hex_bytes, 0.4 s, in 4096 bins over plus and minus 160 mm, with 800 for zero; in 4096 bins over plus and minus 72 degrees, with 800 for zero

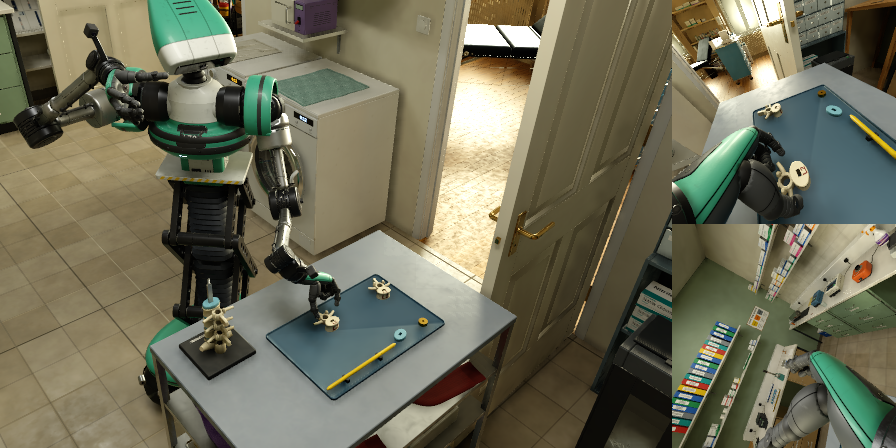R -375 489 1204, 94 -10 -32, -29 24 -93, 96, tips 15 -12 123, 21 106 124, 4 106 125, -13 107 122, -28 104 102. L 26 1118 1234, 23 94 -24, -71 0 -71, 40, tips 15 -9 124, 15 -84 125, 7 -44 74, -10 -40 66, -21 -39 59. Base. Camera 1190, 3 56 83, 100 -5 0

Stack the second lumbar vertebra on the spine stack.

8008008008008008000008008008008008008008008008008008008008008008008047DE8758118027FB95E800800800800800800800800800800800800800800800800800800
